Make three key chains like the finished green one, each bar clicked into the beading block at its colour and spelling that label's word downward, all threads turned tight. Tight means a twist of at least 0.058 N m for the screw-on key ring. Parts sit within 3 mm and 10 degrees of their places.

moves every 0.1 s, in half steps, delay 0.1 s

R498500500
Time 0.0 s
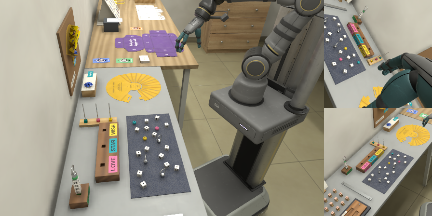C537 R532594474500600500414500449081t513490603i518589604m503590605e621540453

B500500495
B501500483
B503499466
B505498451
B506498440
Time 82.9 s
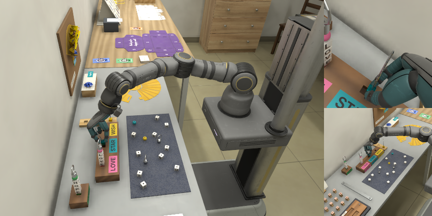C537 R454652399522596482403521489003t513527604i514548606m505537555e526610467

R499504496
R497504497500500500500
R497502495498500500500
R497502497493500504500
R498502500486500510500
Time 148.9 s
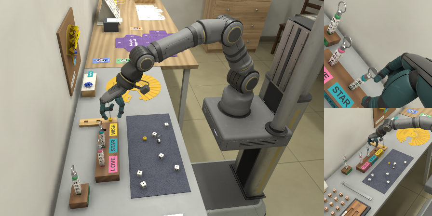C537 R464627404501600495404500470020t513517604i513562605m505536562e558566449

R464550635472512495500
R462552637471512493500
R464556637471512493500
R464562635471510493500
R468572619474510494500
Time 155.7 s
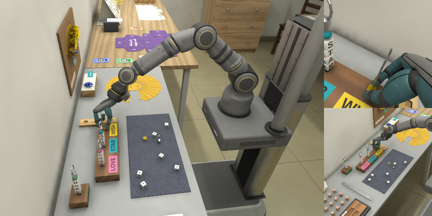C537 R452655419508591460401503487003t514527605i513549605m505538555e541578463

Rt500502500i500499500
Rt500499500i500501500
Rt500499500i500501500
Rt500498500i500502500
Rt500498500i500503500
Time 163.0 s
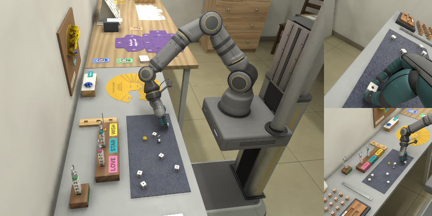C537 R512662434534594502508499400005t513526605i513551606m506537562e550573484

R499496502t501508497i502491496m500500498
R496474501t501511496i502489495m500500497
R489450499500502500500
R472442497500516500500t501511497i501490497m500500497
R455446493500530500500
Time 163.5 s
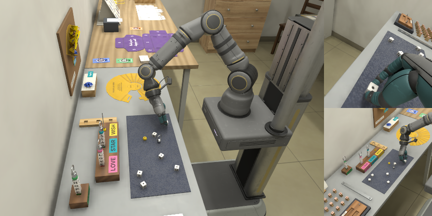C537 R511657434534594502507500400004t513527604i513549605m506537559e551572484

R440458490500544498500m500500497
R434466490500548498500
R429470489500552500500
R427472487500552500500m500500498
R427472487500552500500
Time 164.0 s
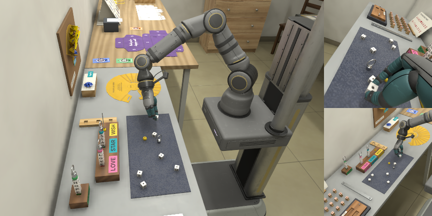C537 R500650432534594493479500402004t513527604i513550605m506537556e553570483

R427472487500552500500
R427472489500552500500m500500498
R429472487500552500500
R427472489500554500500
R429472487500554500500
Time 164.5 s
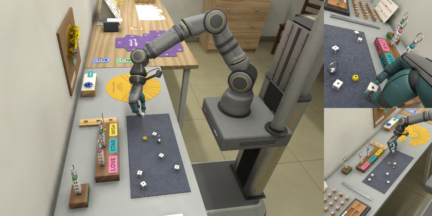C537 R486645429530594482447500415004t513527604i513550605m506537553e552569480

R429472487500554502500
R429472487500552502500
R429472487499552502500
R429472487498552500500
R429472487500552500500
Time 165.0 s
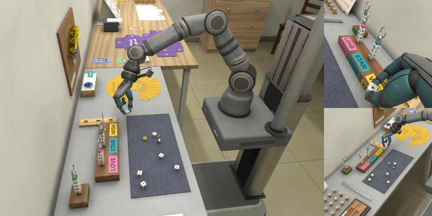C537 R472639426521594473421500439004t513527604i513550605m506537553e552569476

R429474487500552500500
R429472487500552502500
R429472487500552502500
R435474487500548502500
R445478487500542502500
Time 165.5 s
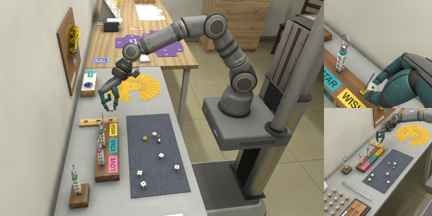C537 R458634424511594467405501469004t513527604i513550605m506537553e550569469

R463484491
R478490495500516502500
hold
hold
hold
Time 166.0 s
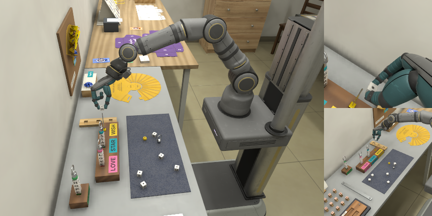C537 R451632422505594466401500485004t513527604i513550605m506537553e548570463

hold
R503502489t502511497
R502504477500500498500
R502508477
R501514487
R501520496
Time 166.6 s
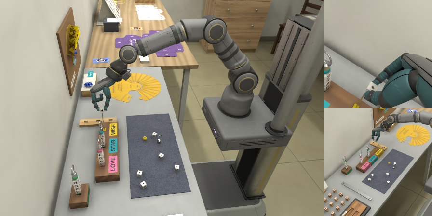C537 R452632420505594466401500485004t513527604i513550605m506537553e548571462

R500528500
R500542500
R500556502
R500570502
R500578500
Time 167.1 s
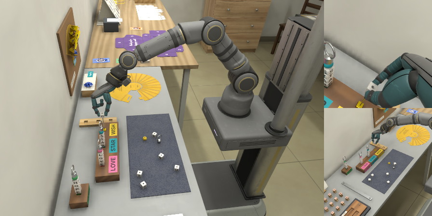C537 R452639419506594466401500485004t513527604i513550605m506537553e547572462

R500576500
R500566502
R500544502
hold
hold
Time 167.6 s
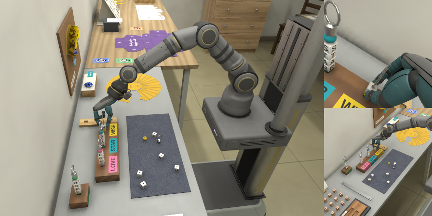C537 R452652419506594466401501485004t513527604i513550605m506537553e543576463

hold
hold
hold
R500502500t501505499i501495499
Rt499500500i500499500
Rt500499500i500501500
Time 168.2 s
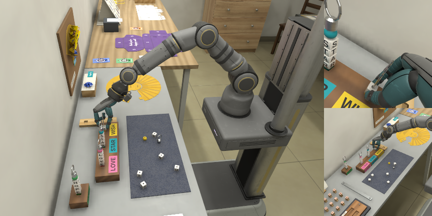C537 R452653419506594466401500485004t513527604i513550606m506537553e542577463

Rt500498500i500502500
Rt500498500i500502500
Rt500497500i499503500
Rt500492500i500509500m500500502
R501498506t500491500i500511500m500499506
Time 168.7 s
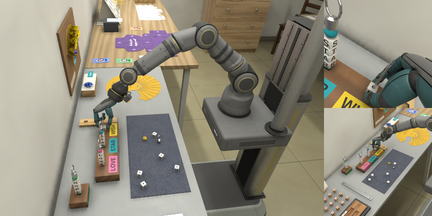C537 R452654419506594466401501485010t513523605i513553606m506537553e542577463

R508492523500502500500
R520484540500506500500m499500505
R557488537504520499500m499500504
R595496524506532499500
R614504509508538498500m500500502
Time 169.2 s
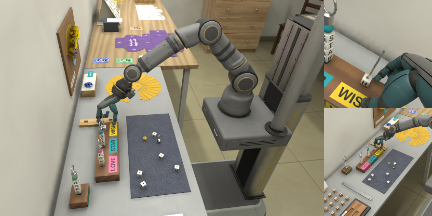C537 R456652424504594467400501490022t513515605i513563606m505536561e545573465

R616508504508540498500
R610508501506538499500
R601506501506536499500
R591504500504532499500
R584504499504530501500
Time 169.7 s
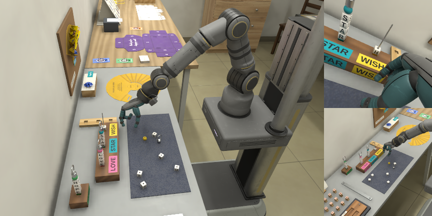C537 R478654424497596471401502515023t513515605i513564606m505537562e564562453

R584506499506530500500
R588504498506532500500
R590504498506532500500
R581500496504530501500
R569498497504526501500
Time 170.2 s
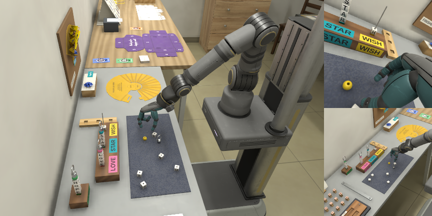C537 R495656424492597475406501535023t513515605i513564606m505537562e582562439

R547498498
R527498499502510500500
hold
hold
hold
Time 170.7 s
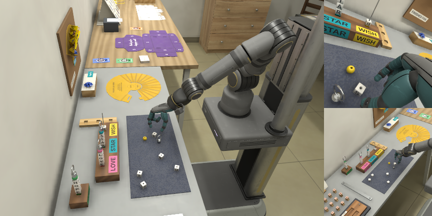C537 R502656424490597478410500544023t513515605i513564606m505537562e594564433

hold
R494512491t500502500i500497500
R492524484500502500500t500506500i500494500
R489532480i500493500
R489532482t500505500i500493500
R493524489t500505500i500493500
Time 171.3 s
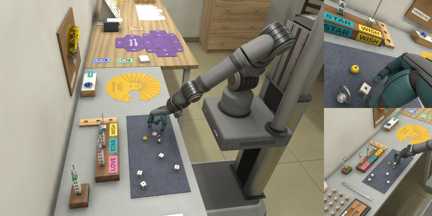C537 R501659422489597478410500544016t513519605i513559606m505537562e593566430

Rt500504500i500493500
Rt499505500i500493500
Rt500505500i501493500
Rt500505500i501492500
Rt500503499i501495498
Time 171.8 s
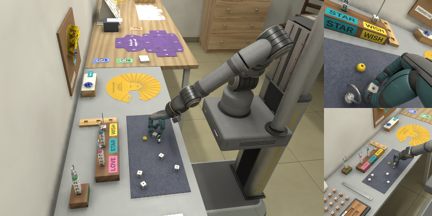C537 R501662420489597478411500545006t513525605i513550606m505537562e591568428

Rt500507498i501491497m500500499
R498494500t501511496i502488495m500500497
R490468502500498500500t501513496
R478440501500494500500t501514496i502487495m500500497
R443426504500480500500t501513496m500500497
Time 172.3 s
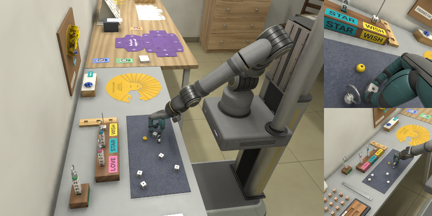C537 R500661420489597478410500545004t513525605i514548606m505537560e591567428

R406426505500466500500
R376430508500456500500
R362428510498452500500m500500497e388484578
R358426511499452502500
R358428509497450503500
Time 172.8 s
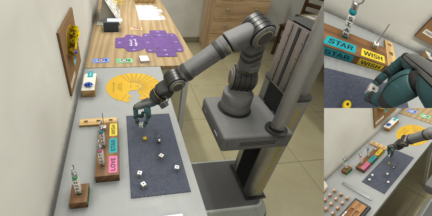C537 R484648420495597477403501526004t513525604i513548606m505537556e578561441

R362432508497450503500m500500498
R366436507497450503500
R387446508497458503500
R411460506496466501500
R443476504
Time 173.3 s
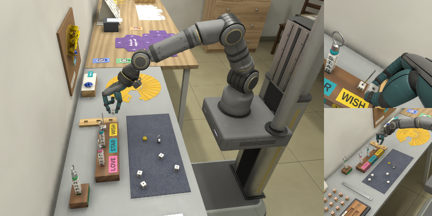C537 R459635422502597477400500494004t513525604i513548606m505537553e558567449

R469488501498488500500
hold
hold
hold
hold
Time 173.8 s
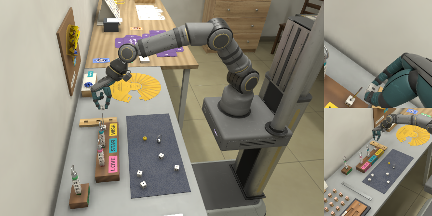C537 R452632422504597476401500485004t513525604i513548606m505537553e551571450

R499500486500504500500t502513497m500501499
R500502475500506500500
R500506475500506500500
R500512485
R500518494
R500526500
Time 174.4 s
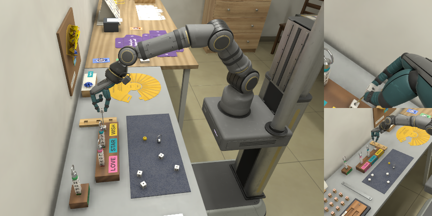C537 R452633419503597476401500487005t513525605i513548606m505538553e551571448

R500546500
R500568502
R500580500
R500578500
R500556502
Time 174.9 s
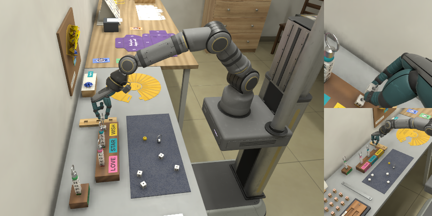C537 R452642419503597476401500487005t513525605i513548606m505538553e549573448

hold
R500512502
hold
hold
hold
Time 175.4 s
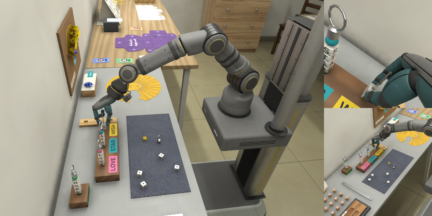C537 R452649419503597476401500488005t513525605i513548606m505538553e547575448

Rt502510497i502491497
R500502500t501503499i501497499
Rt500499500i500501500
Ri499501500
Rt499498500i499502500
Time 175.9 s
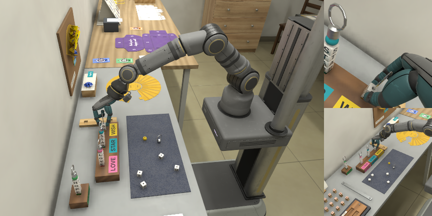C537 R452650419503597476401500488007t513524605i514549606m505538553e547575448

Rt500498500
Rt500494499i500507499m500500501
R500498506t500491499i500512499m500500502
R502490524t500491500i500513500m500499506
R512482540500502500500t500496500i500509500m500497505
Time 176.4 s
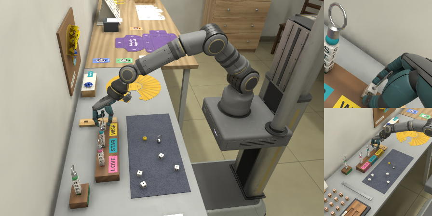C537 R452650419503597476401500488018t513517604i513558605m505538554e547575448

R543480539498506500500i500504500m500499506
R575484520496510499500m500500505
R591496477494514500500
R589508436494516500500
R581518405494518500500
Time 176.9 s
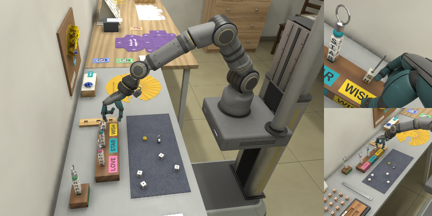C537 R462647422501596474400500493023t513515604i513564605m505536562e554568451

R576522392494520500500
R573522387494520500500
R572522385494518500500
R570522385494518500500
R570522385494518500500
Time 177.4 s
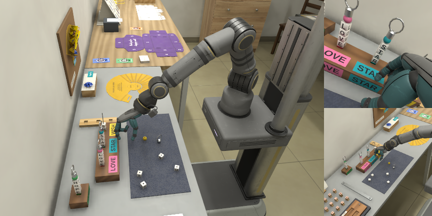C537 R476652401498595470400500506023t513515604i513564605m505537562e566566439

R567520388494518501500
R562518396494516501500
R553514415494512501500
R540510436496510501500
R524506463
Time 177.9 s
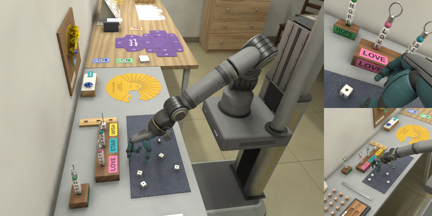C537 R488656381495594467401500516023t513515604i513564605m505537562e579573422

hold
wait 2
R500500500
hold
R500502500t500503500i500497500
R496512493t500505500i500495500
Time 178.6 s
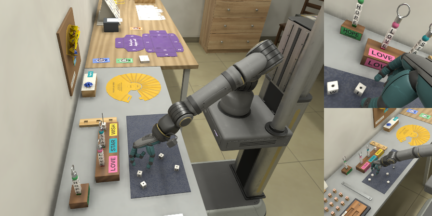C537 R490656377494594466402500518023t513515604i513564605m505537562e583576419

R494524483500502500500i500495500
R493530479t500504500i500495500
R495530479t500504500i500495500
R497522486t500504500i500495500
Rt500504500i500495500
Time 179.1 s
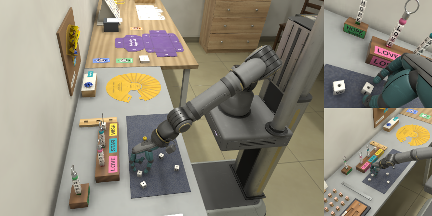C537 R490660374493594466402500519014t513520604i513557606m505537562e582579416

Rt500504500i500494500
Rt499504500i500494500
Rt499504500i500494500
Rt500504500i501494500
Rt500503499i501496498
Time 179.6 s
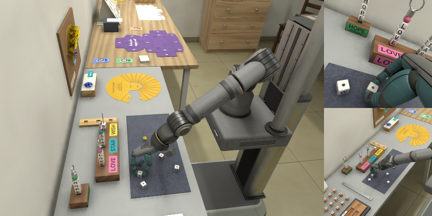C537 R489662373493594466402500519006t513525605i513551606m505537562e581581415

R499494502t501507498i502492497m500500498
R494468508t501511496i502489495m500500497
R484438518500498500500t501508498i501493498
R462422547500492500500t500504499i500496499m500500497
R439422577500484500500m500500497
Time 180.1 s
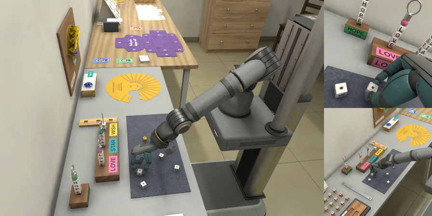C537 R489658374494594466402500519004t513526604i514549605m505537560e582579416

R423430602500480498500
R415434612498476500500t501504499m500500498e423446602
R412432617498476500500e426460601
R410432618498476500500e431472596
R408432618498476500500
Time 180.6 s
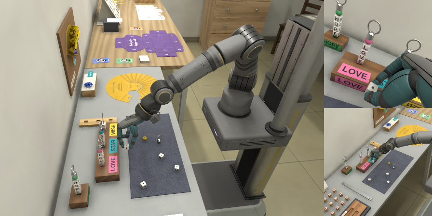C537 R476645391498594466400501507005t513526604i513550606m506537556e569568432

R408434618500476502500
R410442618500476502500
R415456612500476502500
R429474596498480500500
R446486573498486500500
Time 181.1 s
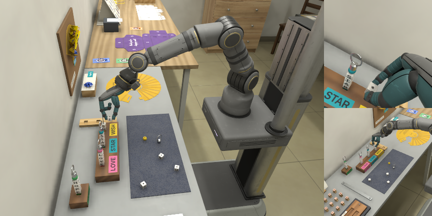C537 R459634413503594466400500491005t513525604i513549606m506537556e557568447

R466494546
hold
R492500510
hold
hold
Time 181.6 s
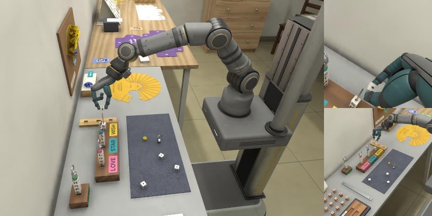C537 R452632422505594466401500485005t513525604i513549606m506537556e551571451

hold
R501500487
R502504477502500501500
R502508477
R502514485
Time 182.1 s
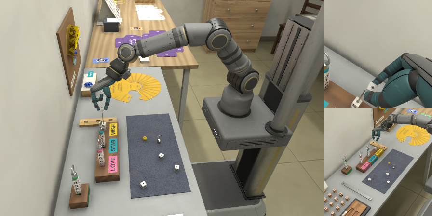C537 R452632420505594466401500485005t513525604i513549606m506537556e550571451

R501518496
R500526500
R500540500
R500552502
R500558502
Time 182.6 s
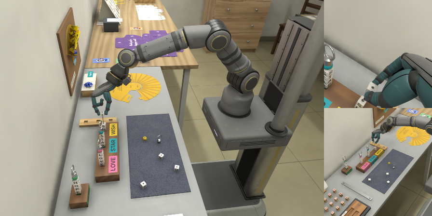C537 R452637419505594467401500485005t513525604i513549606m506537556e550572450

R500556502
R500538500
R500522500
hold
hold
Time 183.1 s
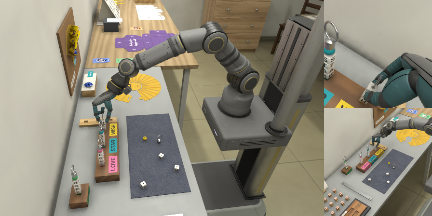C537 R452646419505594467401500485005t513526604i513549606m506537556e547574450

hold
hold
R499500502t500502499i500498499
R499502502t500499500i500499500
Ri500501500
Rt500499500i500502500
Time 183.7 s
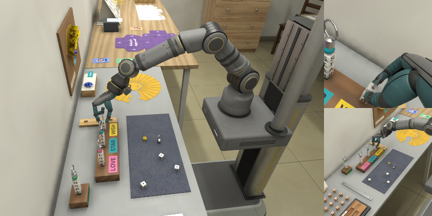C537 R452646419505594467401500485006t513524604i513550606m506537556e547574450

Rt500498500i500503500
Rt500497500i499503500
Rt500492500i500510500m500500502
R501496504t500491500i500512500m500500504
R499484521t500494500m500500504
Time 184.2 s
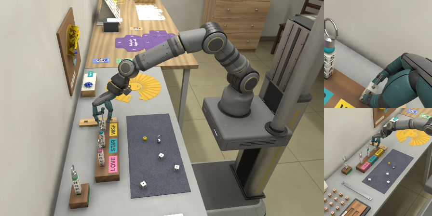C537 R452646419505594467401500485015t513519605i513556606m506537557e547574450

R502472541i500505500m500500504
R525466549500496500500
R555470540500490498500
R576486497500482500500
R584504448500478500500
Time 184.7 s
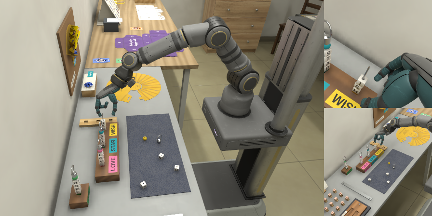C537 R456642425506594467402500482023t513515604i513564606m506537562e550570454

R578520408500476500500e531482484
R572528385500474498500e520494472
R566532376500474498500
R562532371500474498500
R562532371500474500500
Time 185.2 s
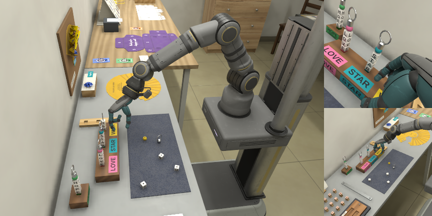C537 R471646407511594468406500467023t513515604i513564606m506537562e556566452

R562532369500474500500
R562532371498474500500
R562532371498474499500
R559532376498474499500
R555530383500476500500
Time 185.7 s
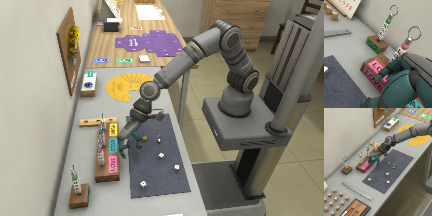C537 R483652382517594470413500451023t513515604i513564606m506537562e556569445

R544524406500480500500
R536516429500486500500
R522508457
R511504479498496500500
hold
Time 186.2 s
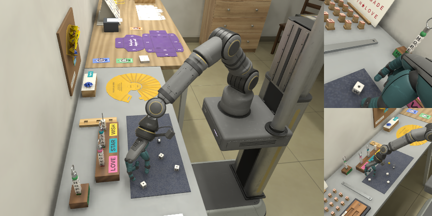C537 R490656366520594472419500442023t513515604i513564606m506537562e555573438

R500500500
hold
hold
R502512493t500506500i500494500
R507524486500498500500
R510530481t500506500i500493500
